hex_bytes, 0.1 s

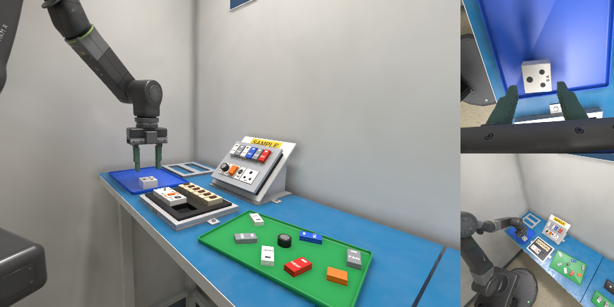R -252 177 721, 0 100 0, 81 0 59, 52. Camera 248, 1 17 98, 100 -4 0

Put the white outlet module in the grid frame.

80080080080080080086E
